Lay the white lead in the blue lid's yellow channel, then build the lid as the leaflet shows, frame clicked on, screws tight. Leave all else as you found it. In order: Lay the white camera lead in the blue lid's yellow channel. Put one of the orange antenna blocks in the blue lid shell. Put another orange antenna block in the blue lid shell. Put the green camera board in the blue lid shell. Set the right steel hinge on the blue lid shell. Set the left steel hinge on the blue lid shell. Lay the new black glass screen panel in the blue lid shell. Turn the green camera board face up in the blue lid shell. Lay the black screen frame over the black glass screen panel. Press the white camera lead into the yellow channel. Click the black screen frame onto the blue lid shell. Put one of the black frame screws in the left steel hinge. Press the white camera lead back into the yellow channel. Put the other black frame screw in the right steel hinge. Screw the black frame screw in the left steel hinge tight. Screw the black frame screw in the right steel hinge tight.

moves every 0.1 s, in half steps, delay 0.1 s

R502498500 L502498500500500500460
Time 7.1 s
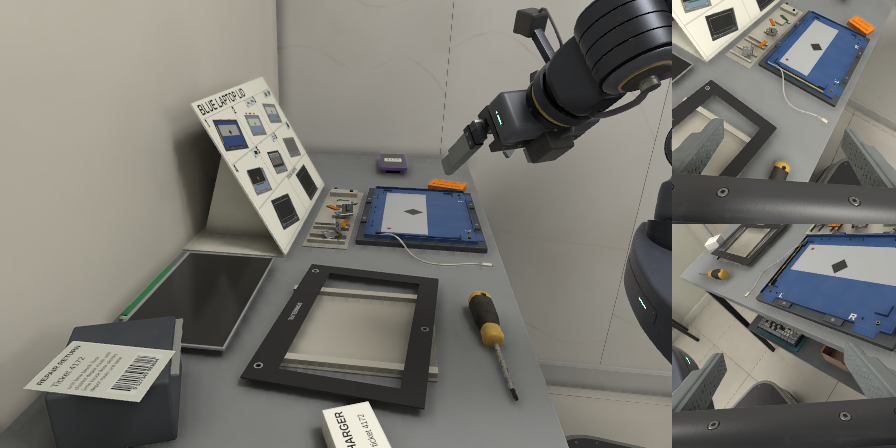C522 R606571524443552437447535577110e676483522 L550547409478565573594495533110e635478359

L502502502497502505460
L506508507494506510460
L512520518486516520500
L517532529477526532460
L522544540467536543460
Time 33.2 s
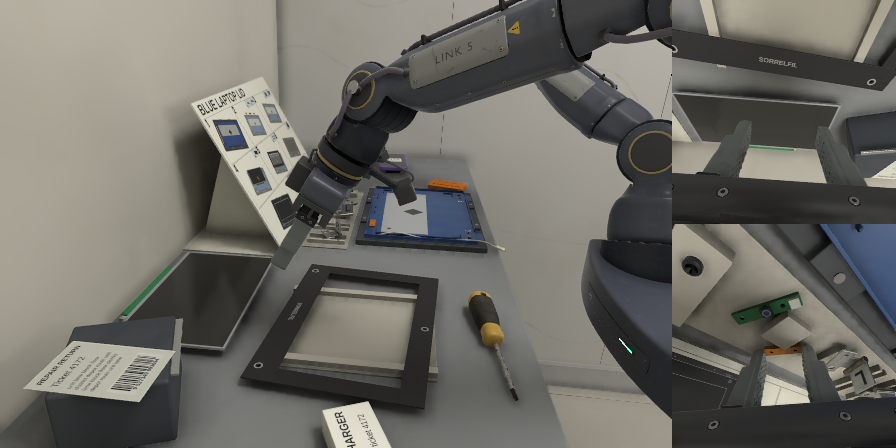C522 R499602517463587466568500426033e590518520 L485577404451587507486500401060e572496355

R507464503502508500500
R516450507502516498500
R525446511503524495500
R541448519503538495500
R555458526503550495500
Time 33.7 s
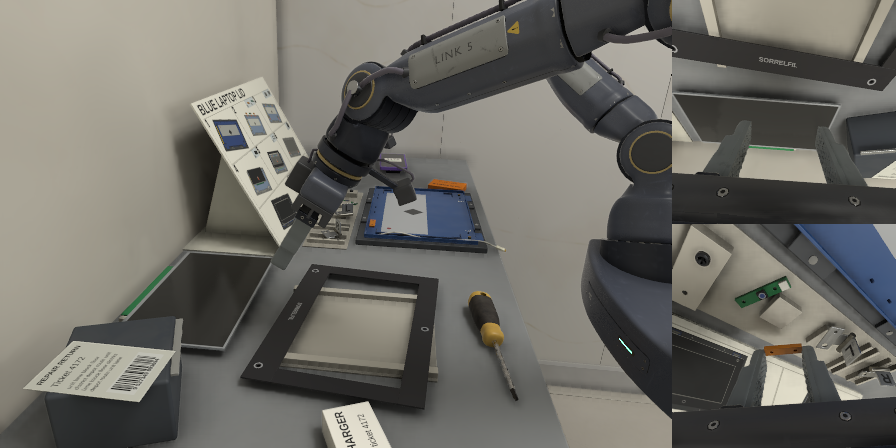C522 R502593519461588471559500420033e595510517 L485577404451587507486500401060e572496355

R568474536503560497500
R573494539502564500500
R568512536501562504500
R560522529499556506500
R544528521499544504500
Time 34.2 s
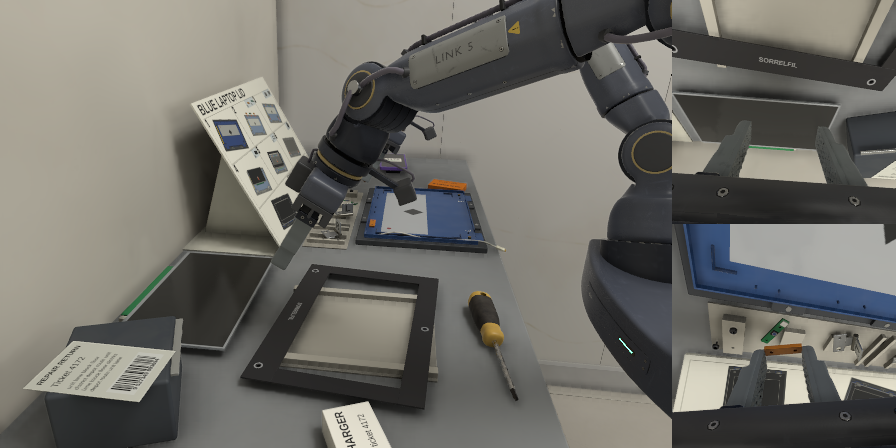C522 R518588527453588495512501401033e608494510 L485577404451587507486500401060e572496355

R528530514499532504500
R516528507500518502500
R509522502500508502500
R504514499
R502508500
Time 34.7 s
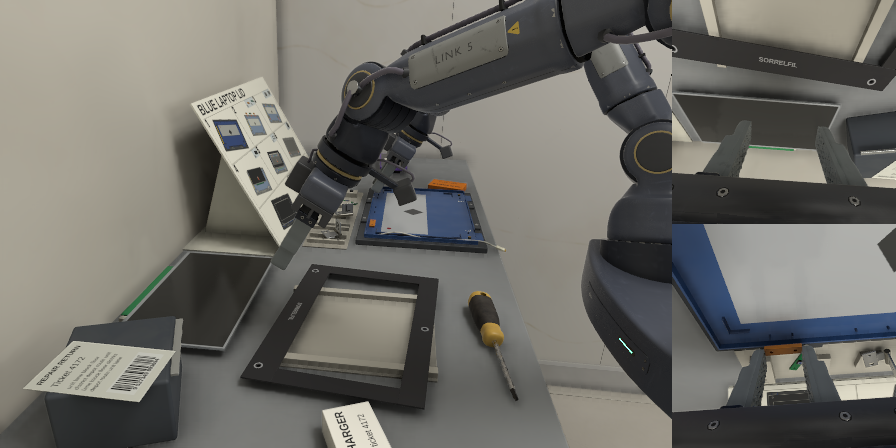C522 R525596531450587507487500401033e609492507 L485577404451587507486500401060e572496355

hold
hold
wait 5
R502500500
R502502500
R504504499500502502500
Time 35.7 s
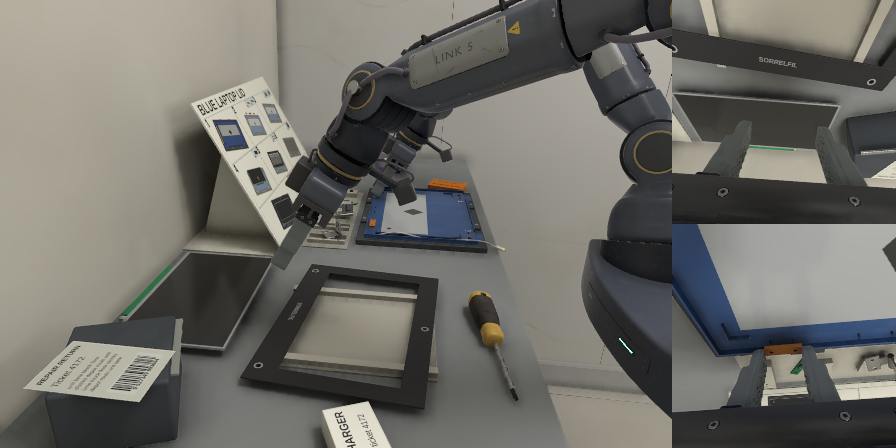C522 R525597531450587507487500401033e608493508 L485577404451587507486500401060e572496355

R504504499
R502502500
hold
R498500498
hold
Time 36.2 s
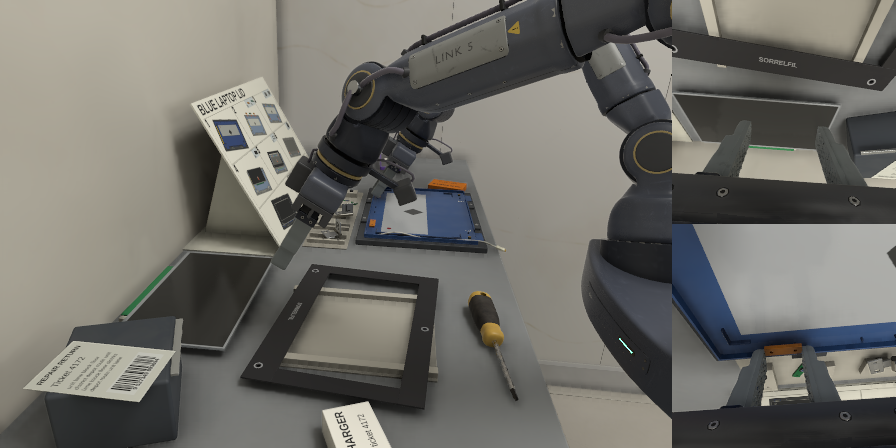C522 R525598531450586507486500401033e608493508 L485577404451587507486500401060e572496355

R500502500
R502502500
R502504500
R502504498
hold
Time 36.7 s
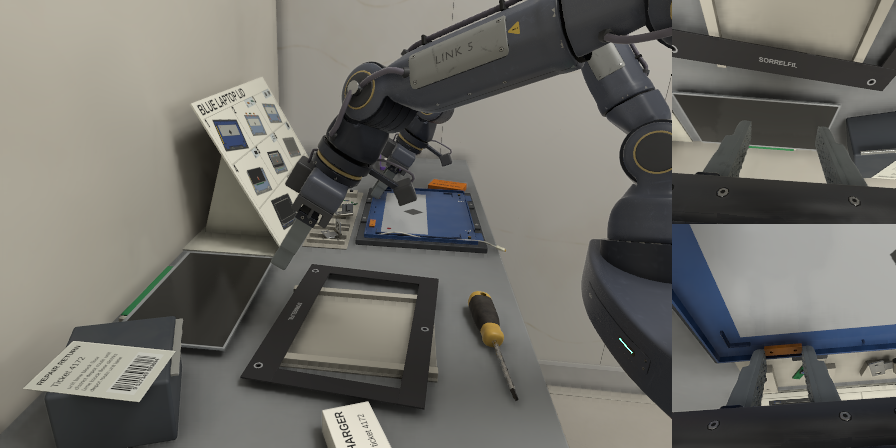C522 R525599531450586507486500401033e607494508 L485577404451587507486500401060e572496355

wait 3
R502500500
hold
R502500500500500500510
R502498500500500500508
R502494500
R502482498
R500468498498504500500
R498460498491516498500
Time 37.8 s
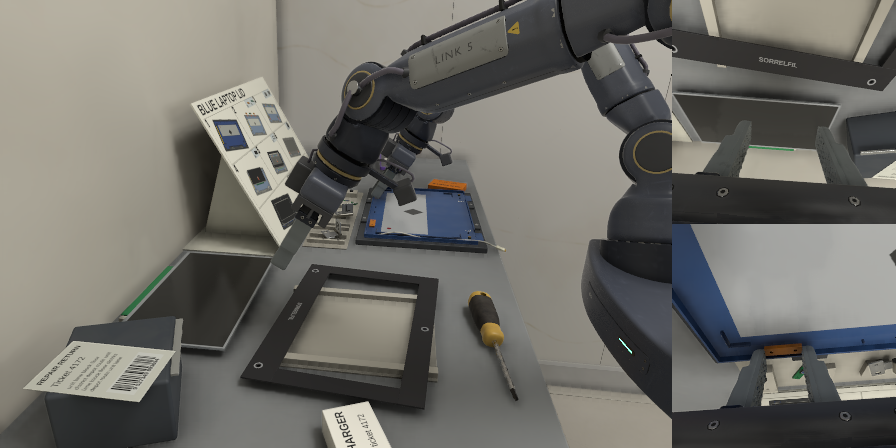C522 R525598531450586507486500401033e608493508 L485577404451587507486500401060e572496355

R495460497484528493500
R491466496477542489500
R487472497470556486500
R483480496468566485500
R478486493470568484518
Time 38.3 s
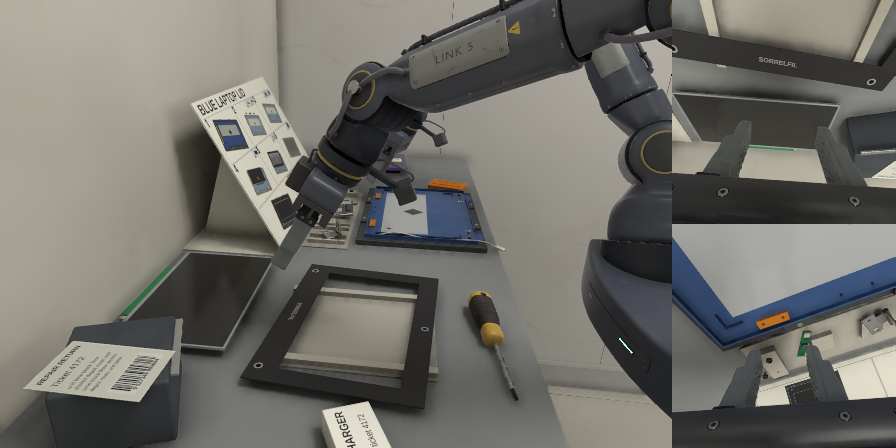C522 R523589531458590506458486410041e606490502 L485577404451587507486500401060e572496355

R473492492472570484500
R472496492474572483500
R470500493476574485500
R470502493478576485500
R474508494482574484500
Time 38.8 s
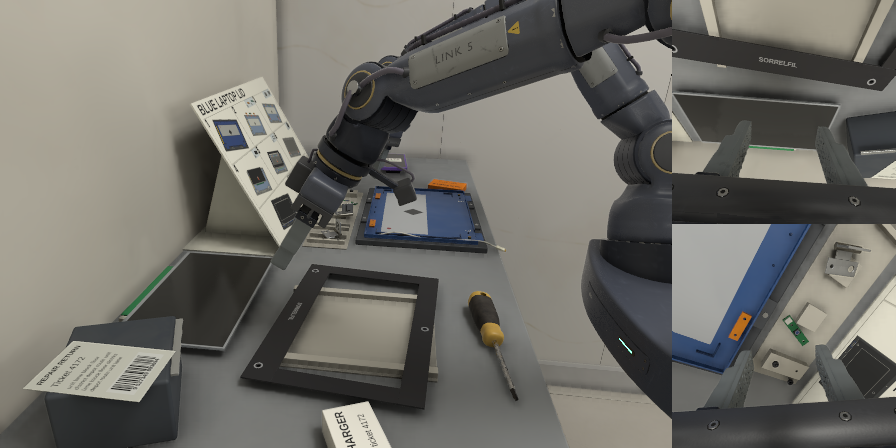C522 R516588530475597504412479458059e592494494 L485577404451587507486500401060e572496355

R480512494484574483500
R485518495488576482500
R487520495490574482500
R488518494492566483500
R491516498495556487500
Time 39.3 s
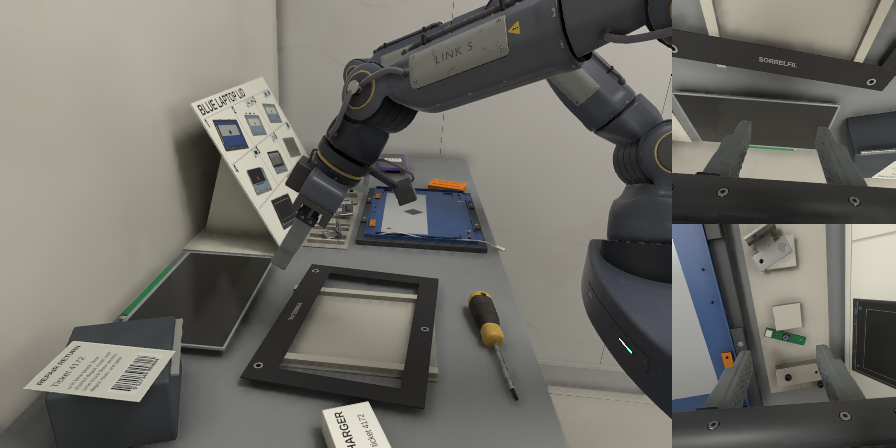C522 R510592528492600502403492524059e577505489 L485577404451587507486500401060e572496355

R496510499498540490500
R500504498499522496500
R500500498500510498500
hold
hold
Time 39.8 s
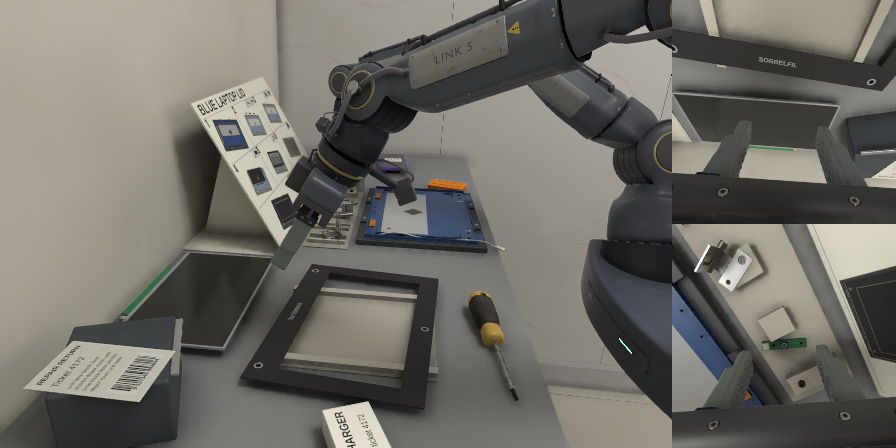C522 R508594528500600500415500553059e572512488 L485577404451587507486500401060e572496355

hold
hold
R504504499
R504512499
R504522499
R502528500500498502500
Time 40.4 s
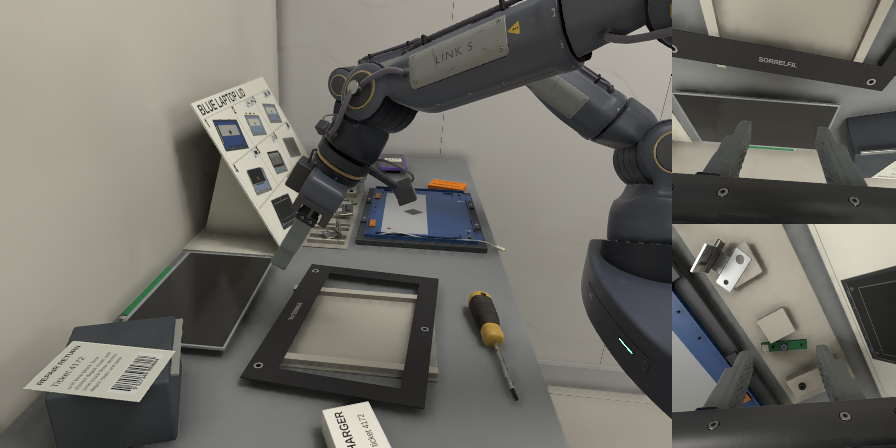C522 R508596528500600500415500553059e572512488 L485577404451587507486500401060e572496355

R502528498
R502524498
R502518500
R502512500
hold
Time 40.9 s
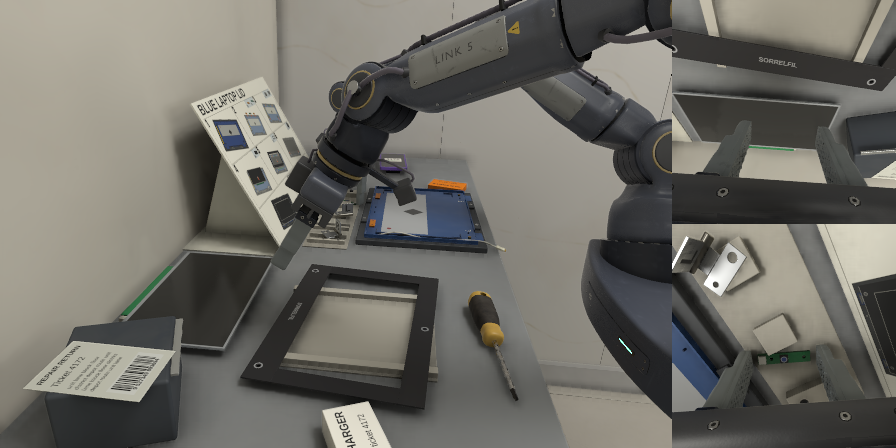C522 R508603528500600500415500552059e570515489 L485577404451587507486500401060e572496355

hold
R502498500500500500484
hold
hold
hold
hold
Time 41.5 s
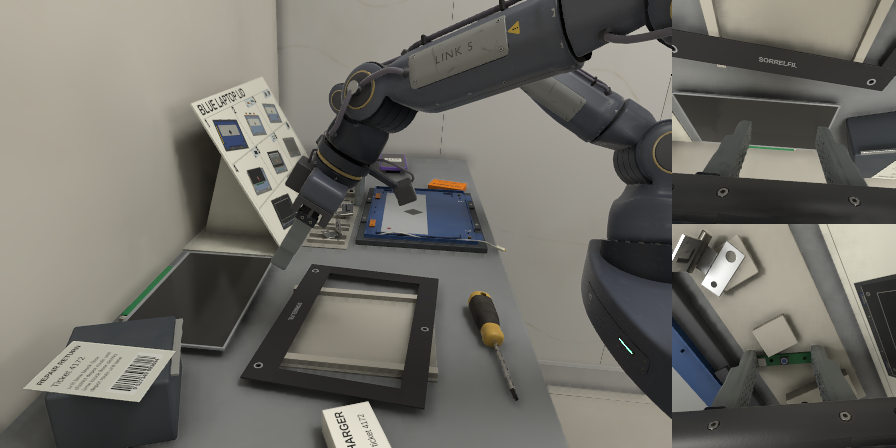C522 R508603528500600500415500552049e570515489 L485577404451587507486500401060e572496355

hold
R502498498500500500492
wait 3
R502494500
R504490499
R503478497500494500500
R505464495500484500500
R506450492500470500500
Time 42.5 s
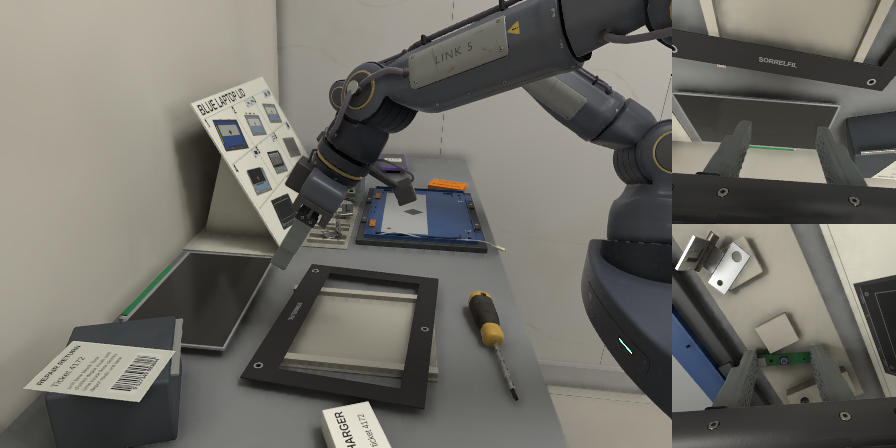C522 R509601528500600500413500549049e571514489 L485577404451587507486500401060e572496355

R512442489500456500500
R518444481500442500500
R521452477500432500500
R525468474500426500500
R528480469500420500500
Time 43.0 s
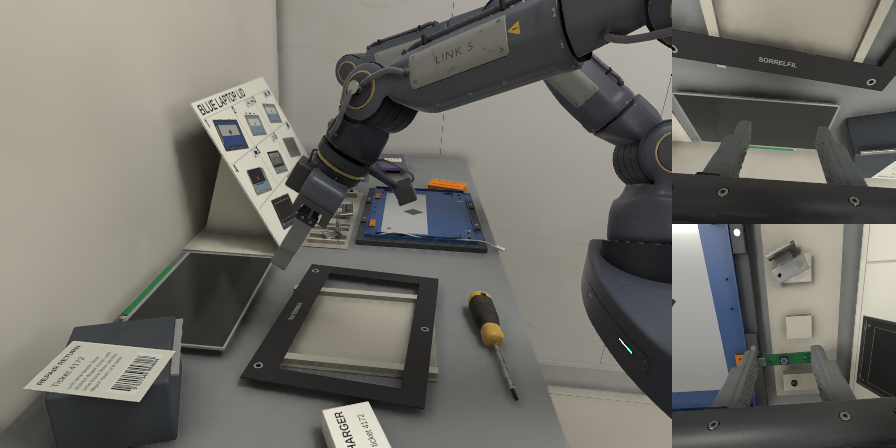C522 R512588524500600500400500504049e577505488 L485577404451587507486500401060e572496355

R530492469500422500500
R530498469500422498500
R530502469500420498500
R528506469500422500500
R526512471500422502500
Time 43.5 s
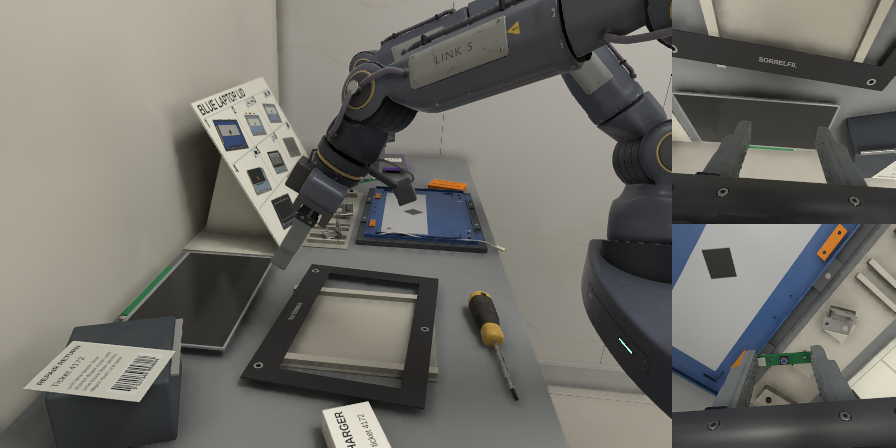C522 R519587516500600500422500438049e585497489 L485577404451587507486500401060e572496355

R523518476500422500500
R518524481500428500500
R515528484500436500500
R511530487500450500500
R510528491500464500500
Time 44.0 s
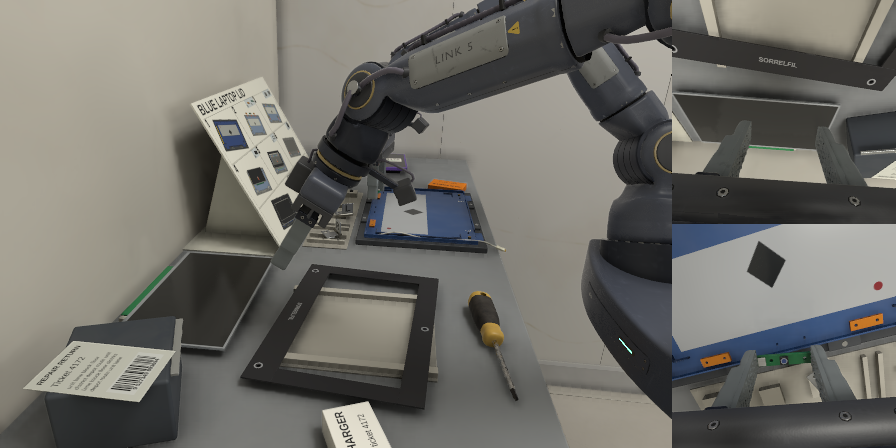C522 R524593511500600500474500404049e590495492 L485577404451587508486500401060e572496355

R505522495500480500500
R503516497500492500500
R502510498
R502504500
R502502500
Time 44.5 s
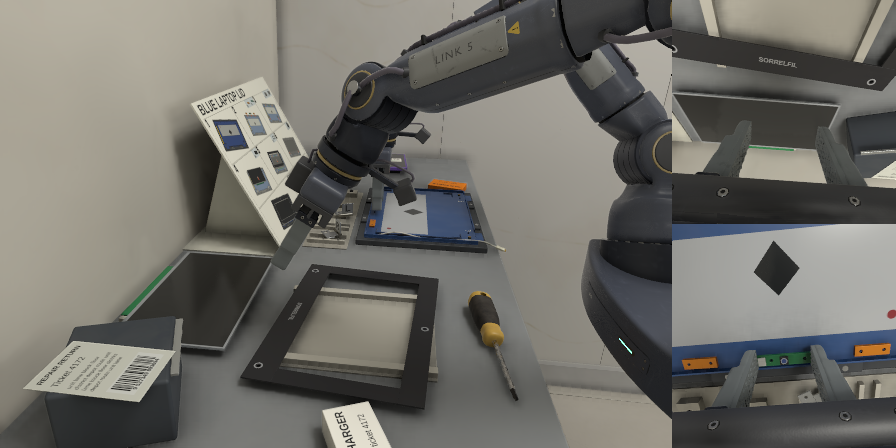C522 R525598510500600500486500401049e588496493 L485577404451587507486500401060e572496355

hold
hold
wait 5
R500498498502498502500
R500500498
R500500498
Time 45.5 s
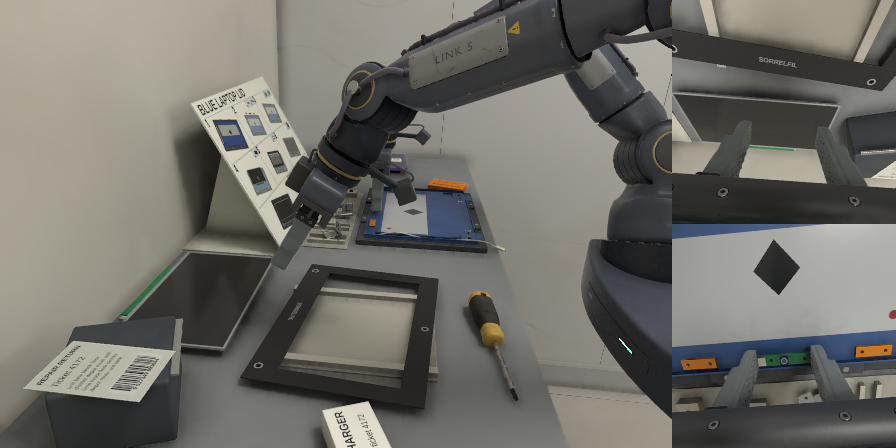C522 R524598510499600501487500401049e588497493 L485577404451587507486500401060e572496355

R500502500
R500502500
R502502500
R502502500
R502502500
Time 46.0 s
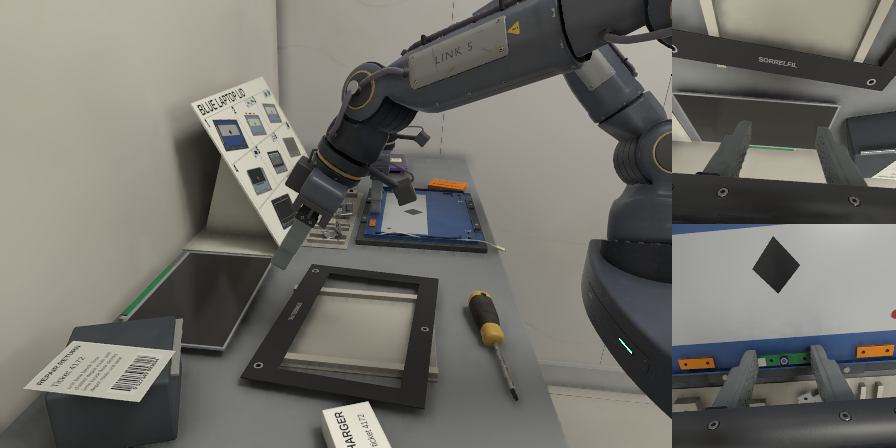C522 R524599510499600501487501401049e588497493 L485577404451587507486500401060e572496355

R502502500
hold
R503500497
hold
hold
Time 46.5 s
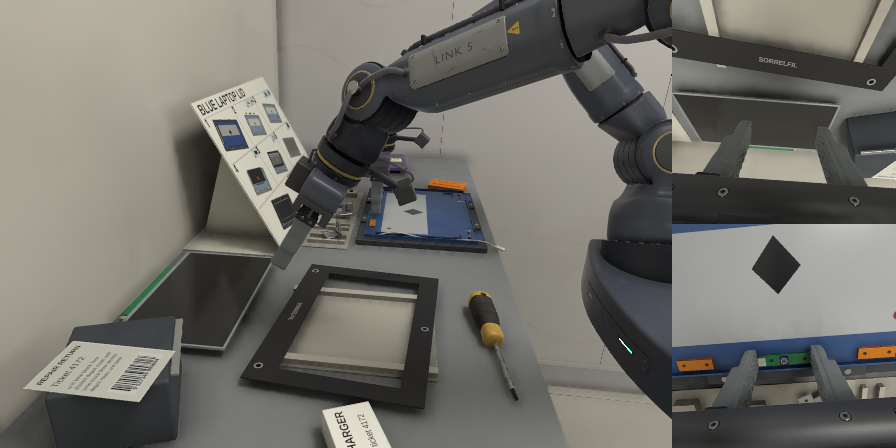C522 R524600510499600501487501401049e588497493 L485577404451587507486500401060e572496355

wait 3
R502498500500500498510
R502496500500500498508
R502492500500500500500
R502480498500502502500
R501466496502504502500
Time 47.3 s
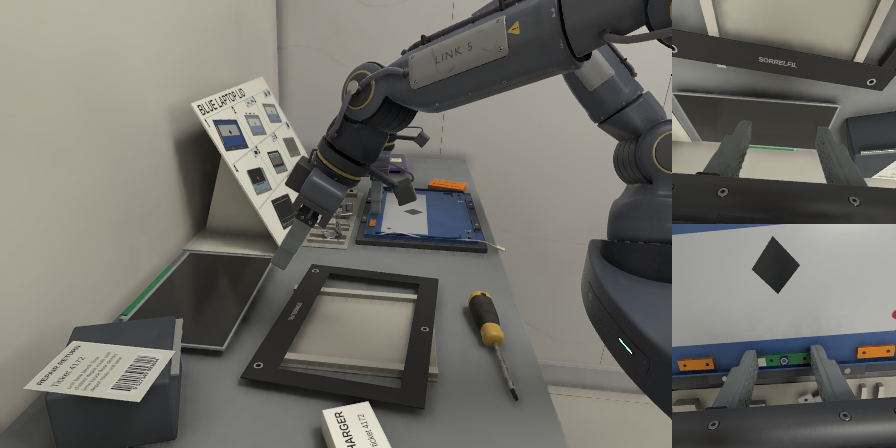C522 R524599510500600501487501401049e587497493 L485577404451587507486500401060e572496355

R494454485504514501500
R488450474507524505490
R475456452512540508490
R467470436515554511473
R457484420516562515500
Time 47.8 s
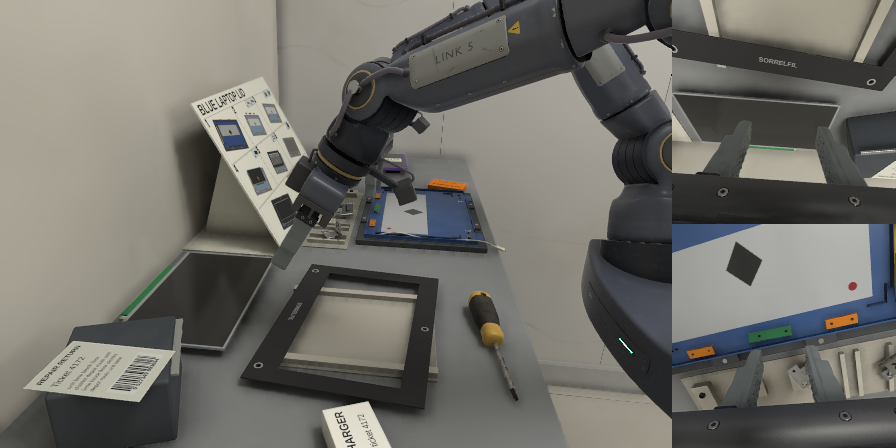C522 R520589503497600508465506407039e590493487 L485577404451587507486500401060e572496355

R456494416516564517500
R454500414515566519500
R454502416514566524500
R463504427512562524500
R471506443511552520500
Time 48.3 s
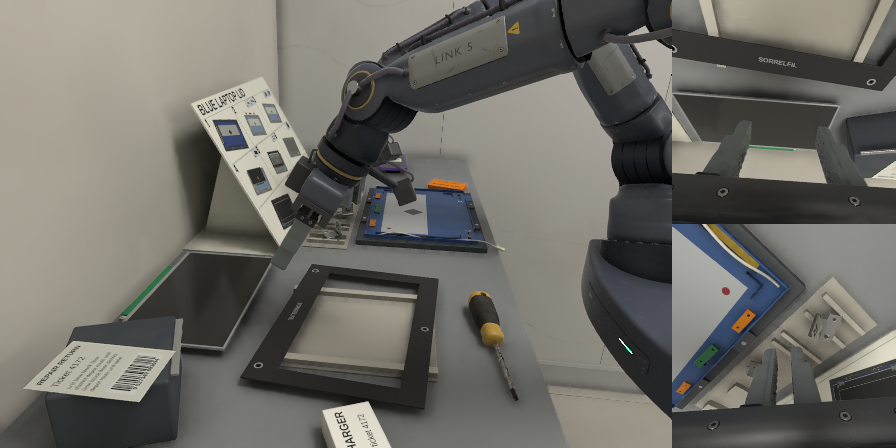C522 R508588482490596525419506442012e584493464 L485577404451587507486500401060e572496355

R482506467507534515500
R489504480505520511500
R499500494501510506500
hold
hold
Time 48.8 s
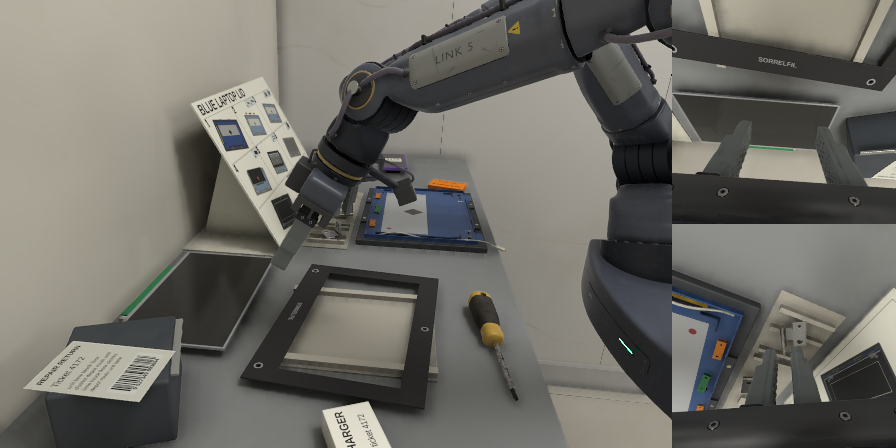C522 R504589475487594533407500462012e581497452 L485577404451587508486501401060e572496355

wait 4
R502500502
hold
hold
hold
R500504502
R499510506
R498520509498502500500
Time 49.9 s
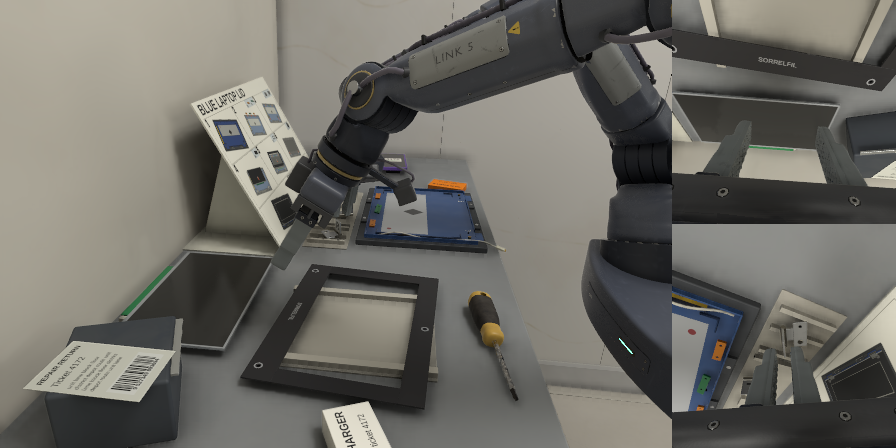C522 R504590476487594532407500462012e581497452 L485577404451587508486501401060e572496355

R498526511
R498526511
R500522508
R499516506
R501512504
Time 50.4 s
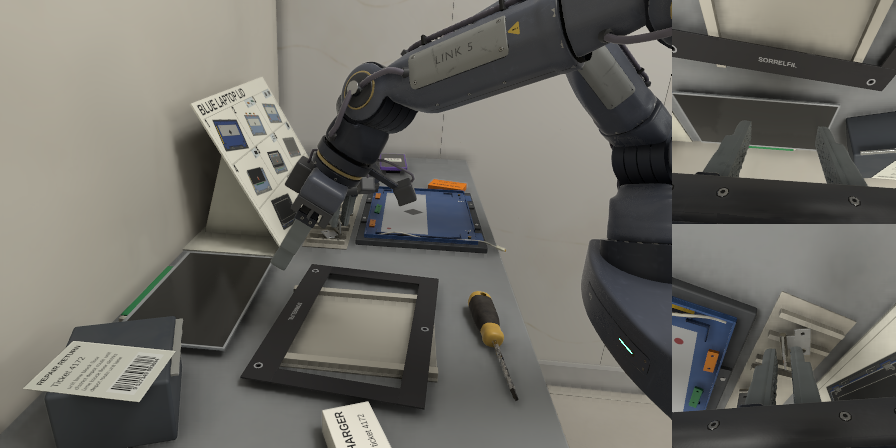C522 R503596478487594532407500463012e578500453 L485577404451587508486501401060e572496355

hold
hold
hold
R500498502500500500488
hold
hold
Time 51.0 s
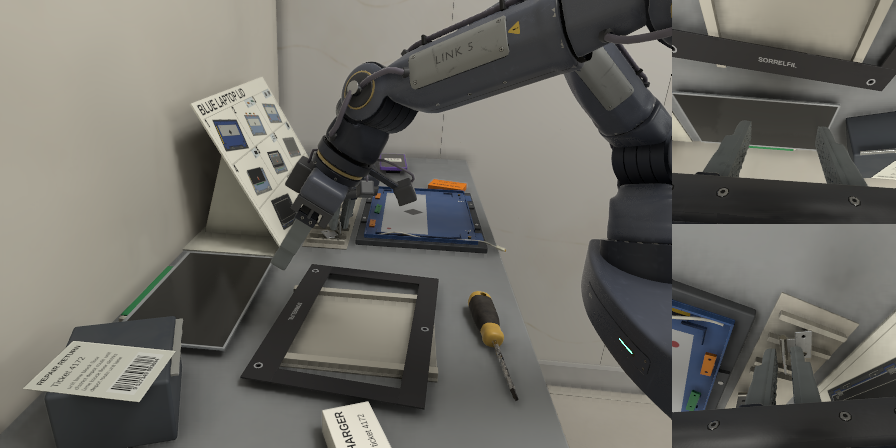C522 R503598478487594532407500463012e577500453 L485577404451587508486501401060e572496355

hold
hold
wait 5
R502496500
R502490500
R504478501
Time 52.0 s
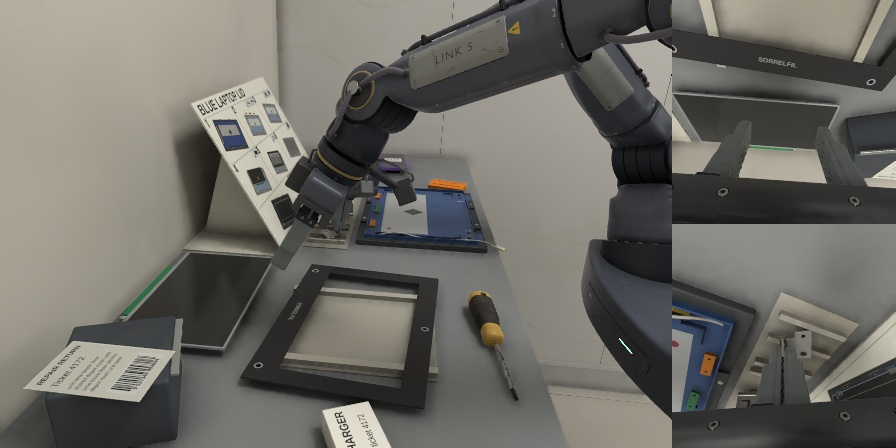C522 R503598478487594532407500463001e577500453 L485577404451587508486501401060e572496355

R507464505500502500500
R517452511500504500500
R529446518500506500500
R548450532500510500500
R568460548500514500500
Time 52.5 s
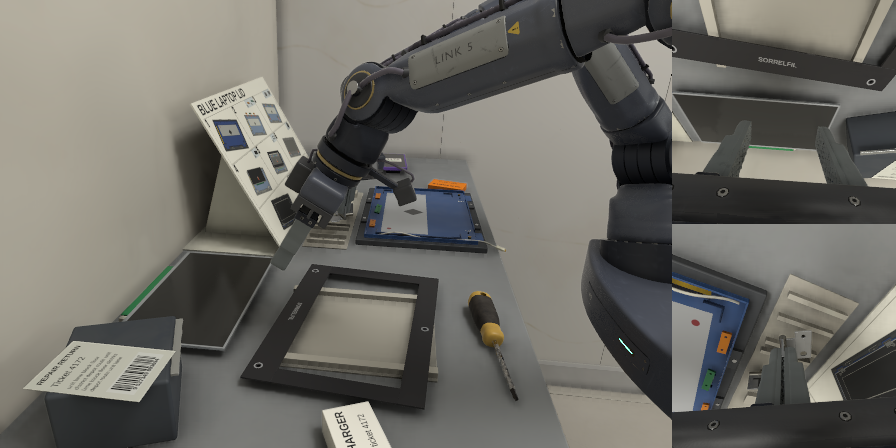C522 R506589480488594532406500465001e582495455 L485577404451587508486501401060e572496355

R589474564498518498500
R605484574498520498500
R613494579500520500500
R617496580500522500500
R619498581500524500500
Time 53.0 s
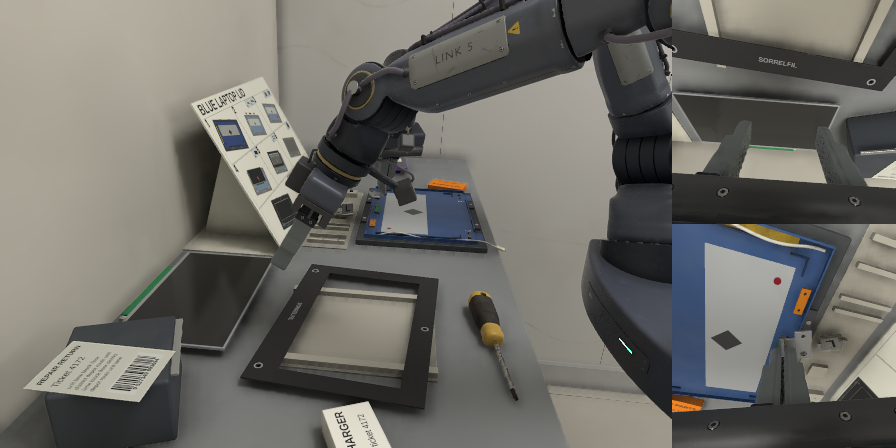C522 R529583496493594532402500480001e597484463 L485577404451587508486501401060e572496355

R615498580500522498500
R615500580502522498500
R615500580502522500500
R607504574502520500500
R595512566502518500500
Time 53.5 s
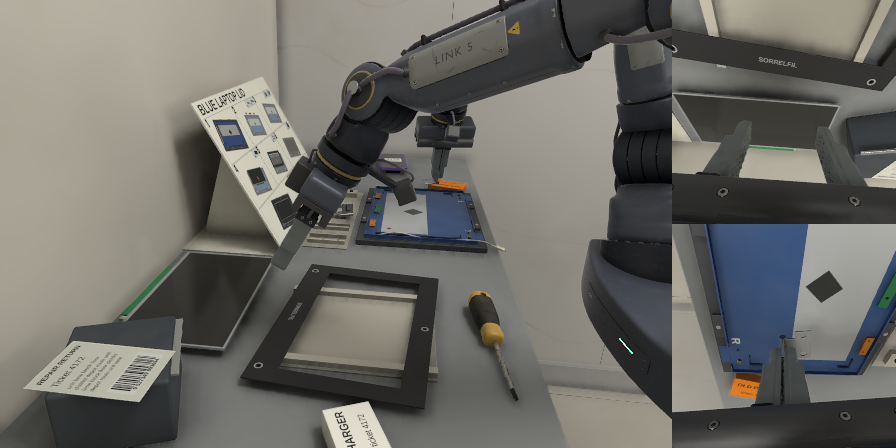C522 R559583517500594533400500500001e615477474 L485577404451587508486501401060e572496355

R579522556502516500500
R561528543502514500500
R539530526
R524532515502506500500
R512528506
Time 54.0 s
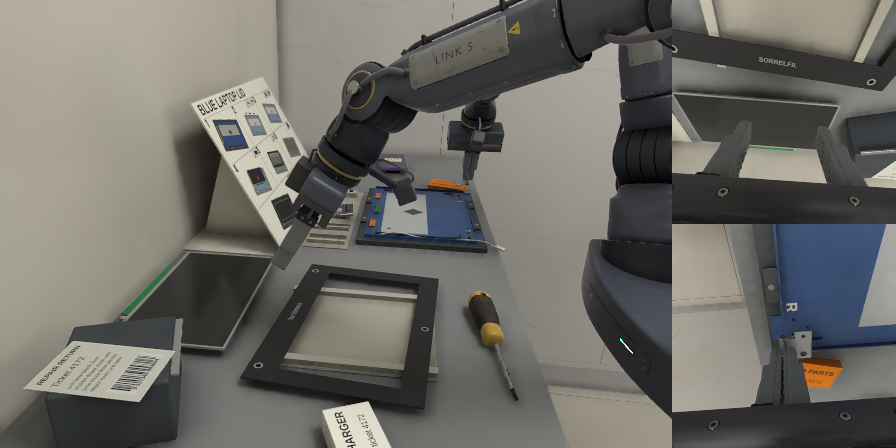C522 R577589530504594534401500512001e619477479 L485577404451587508486500401060e572496355

R506520501
R502510500
R502506498
hold
hold
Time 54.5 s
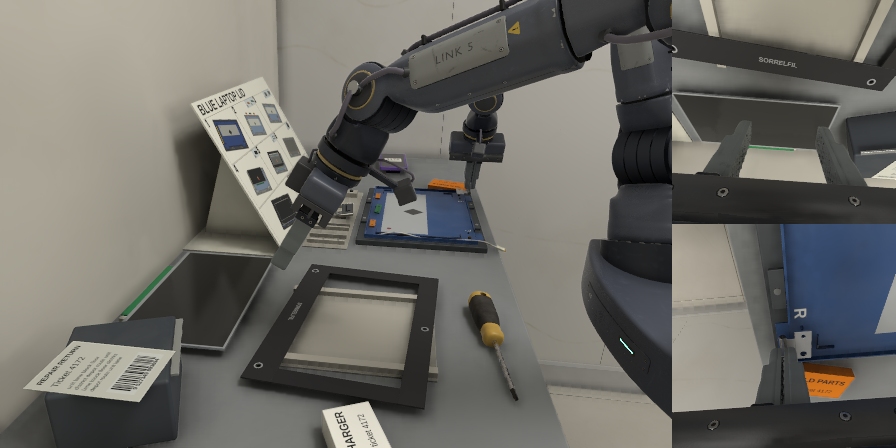C522 R578594531505594534401500514001e614478479 L485577404451587508486500401060e572496355

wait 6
R502500498
R499504496
hold
R502504498
R502502500498500500500
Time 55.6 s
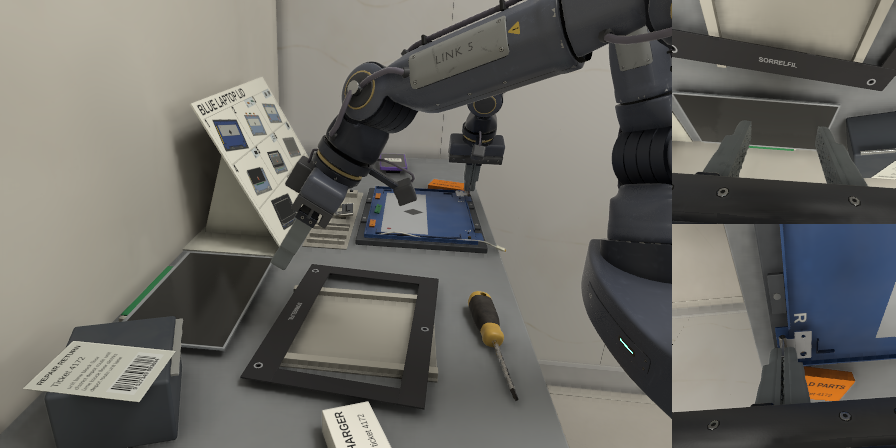C522 R578595531505594534401500514001e613479478 L485577404451587508486500401060e572496355

hold
R500500502500500500500
R502502502
R502502500
R502502498
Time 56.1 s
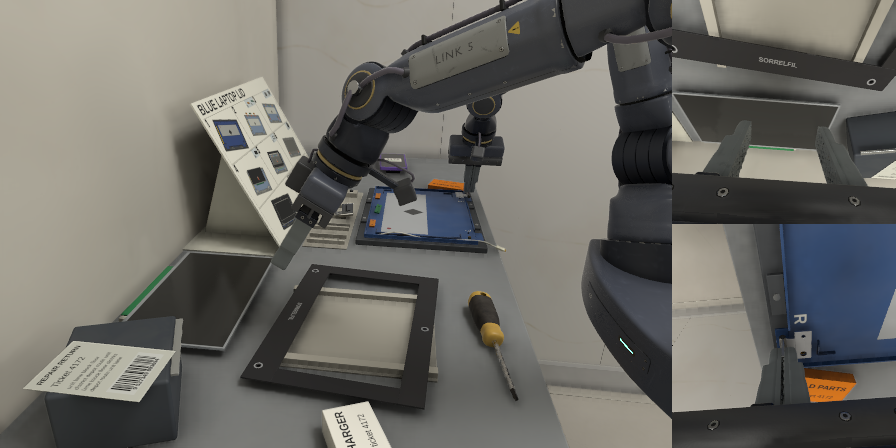C522 R578596531505594534401500514001e612479479 L485577404451587508486500401060e572496355

R502502498
hold
R502500498
hold
hold
hold
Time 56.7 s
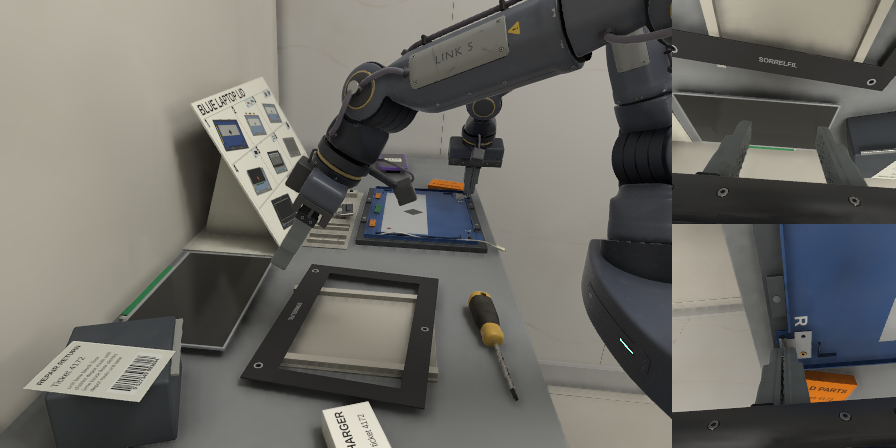C522 R578597531505594534401500514001e611479478 L485577404451587507486500401060e572496355

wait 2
R502500498500500500512
R502498498
R502494498
R502482498498498500500
R497470497498496498500
R486462493495486497500
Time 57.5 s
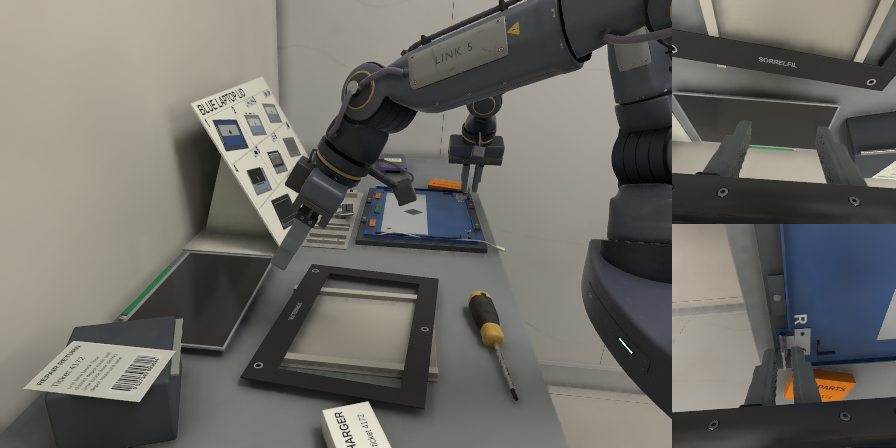C522 R578595531505594533401500513013e612479478 L485577404451587507486500401060e572496355

R470462486495472495500
R448472477490454492500
R427482470487440489500
R413492462485430487500
R411498459485428489500
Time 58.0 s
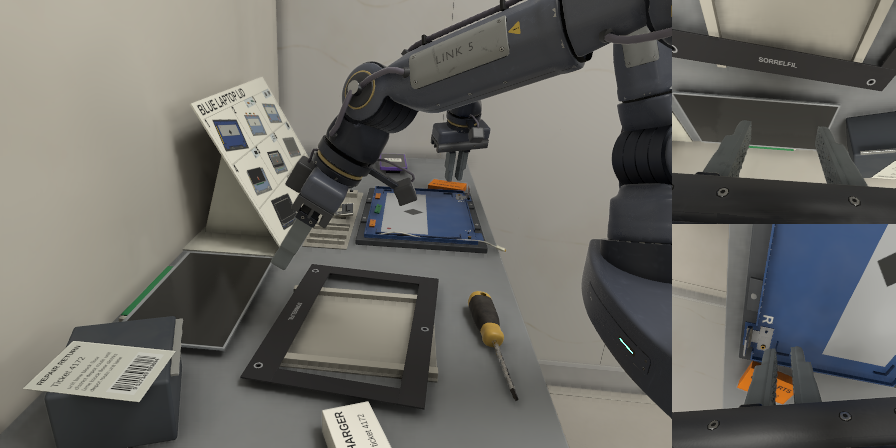C522 R565588526501596527403507477013e617478482 L485577404451587507486500401060e572496355

R406500458488424491500
R404500458488422494500
R404498458489424496500
R406498458489424498500
R404498458490422500500
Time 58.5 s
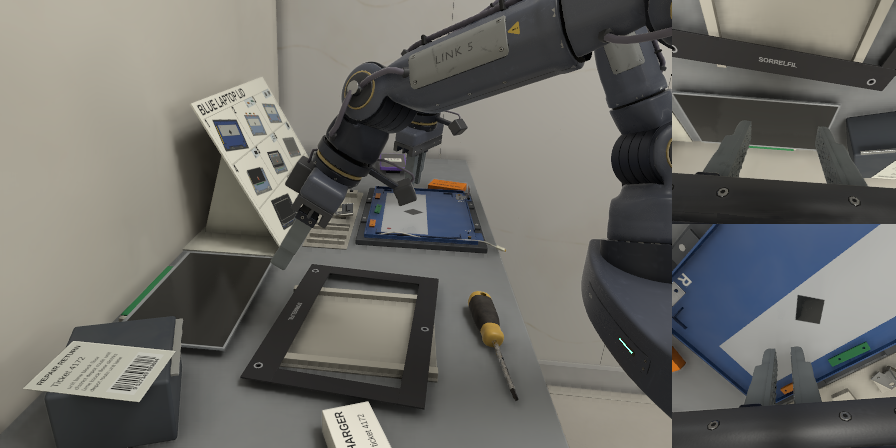C522 R541588515494599514439507421013e605483485 L485577404451587508486500401060e572496355

R404500458492422502500
R407500460493424504500
R411500461495424507500
R427502468495432507500
R445504474497444507500
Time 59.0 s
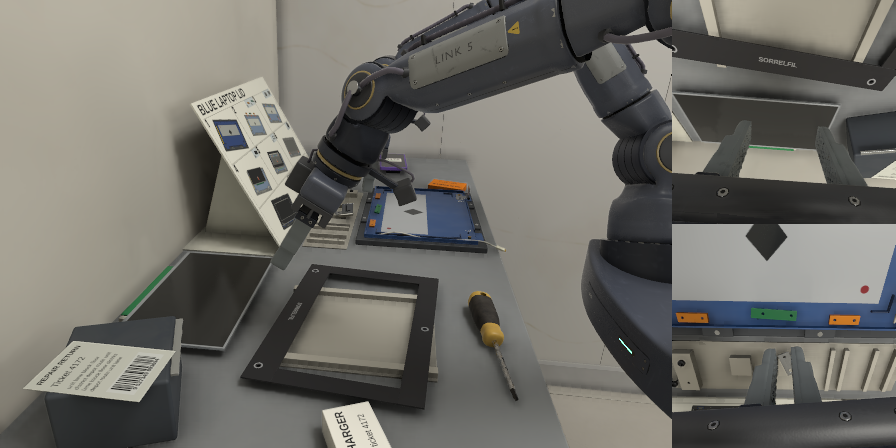C522 R516588505486599500503501400013e593492490 L485577404451587508486500401060e572496355

R465504483497464507500
R482502492499480504500
R495500497500490502500
hold
R502498500
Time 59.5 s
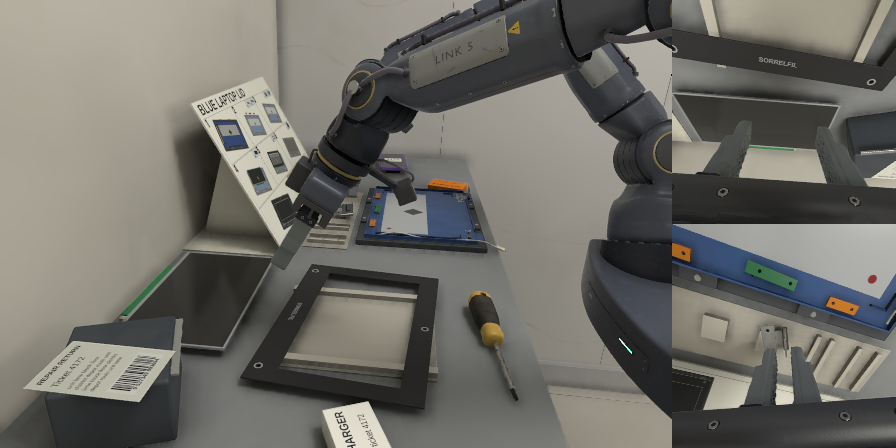C522 R509589502484599496528500404013e588496492 L485577404451587508486500401060e572496355

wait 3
R502504498
R499510496
R497520497500500502500
R497526497
R499526496
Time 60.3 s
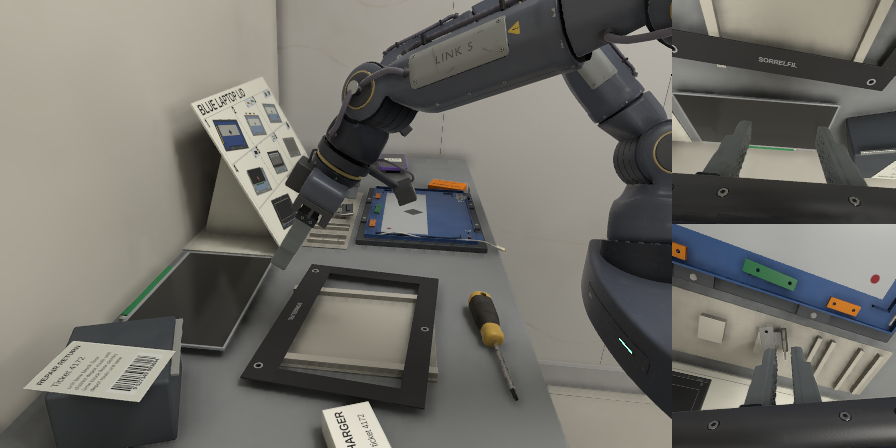C522 R509592502483599496527500404013e587497492 L485577404451587508486500401060e572496355

R497522497
R500516498
R500512498
hold
hold
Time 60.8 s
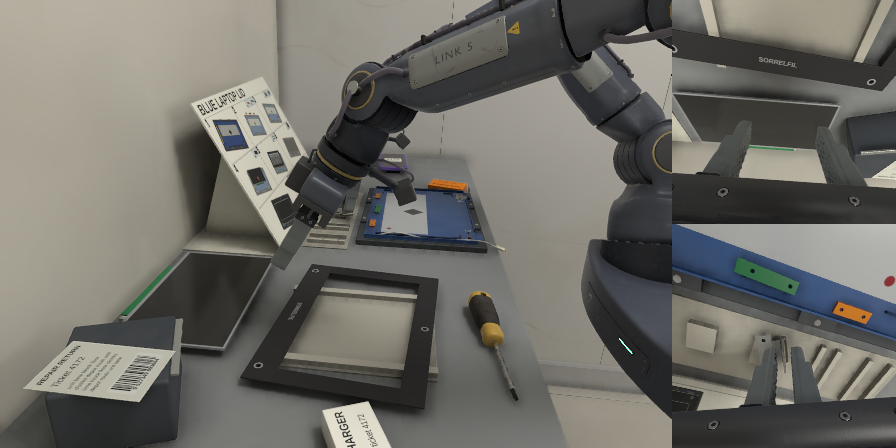C522 R508597502483598496527501404013e585499493 L485577404451587508486500401060e572496355

R502498500498502500487
hold
R502498500500500500500
hold
hold
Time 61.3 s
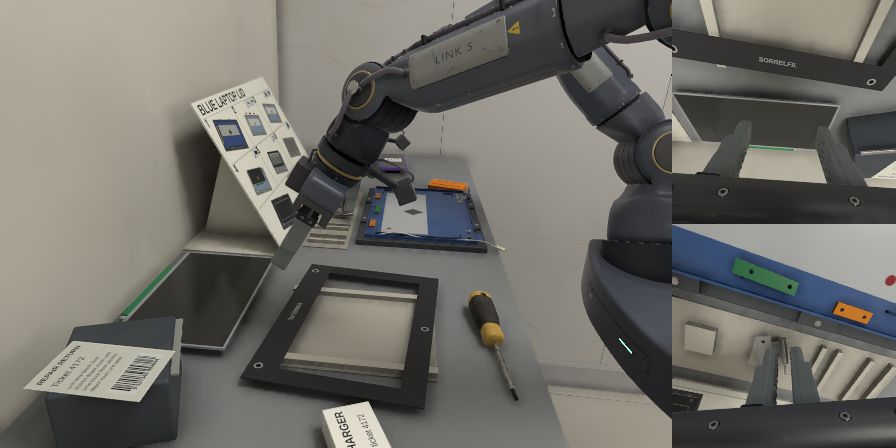C522 R508598502483598495527500404004e585500493 L485577404451587507486500401060e572496355

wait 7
R502498498
hold
hold
hold
R502494500
R502488500
R503478497500498500500
R507466496500496500500
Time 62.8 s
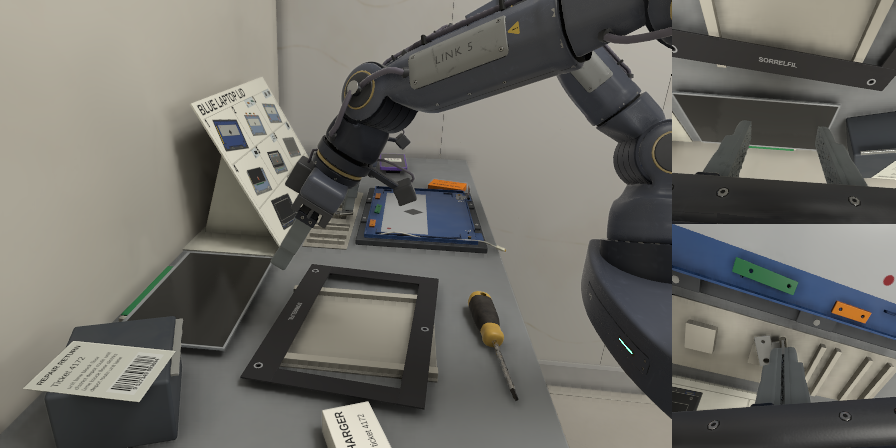C522 R508597502483598495527500404001e585499493 L485577404451587507486500401060e572496355

R515454493500490500500
R528448487502484500500
R550452478502474500500
R571460469502464498500
R591474460502454498500
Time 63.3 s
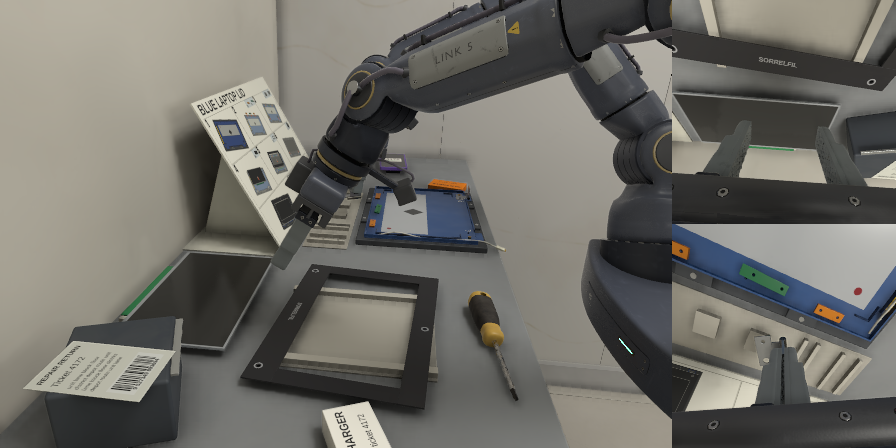C522 R514586499484599494538501408001e593493493 L485577404451587508486500401060e572496355

R605486455502448498500
R616494451502442498500
R621498447500440498500
R619500448500440498500
R618502450498442498500
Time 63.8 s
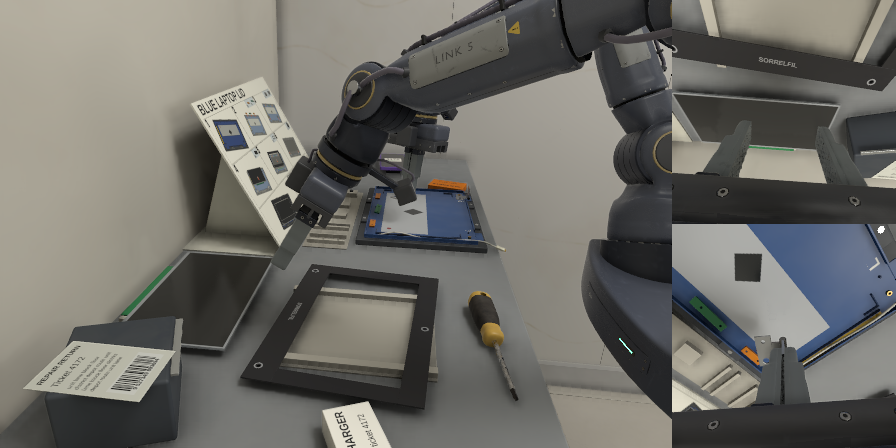C522 R540583487489599489576501435001e613483494 L485577404451587508486501401060e572496355

R610508452498444498500
R593516460498452500500
R573526469498460500500
R554532477496470499500
R532534487498480498500
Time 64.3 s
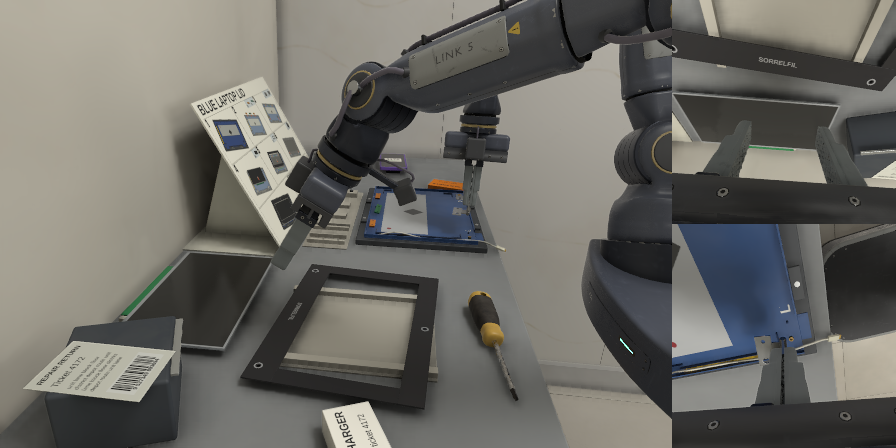C522 R566586476495599484597501476001e629479493 L485577404451587508486501401060e572496355

R519532492498488500500
R509524496
R504516499
R502508500
R502506500
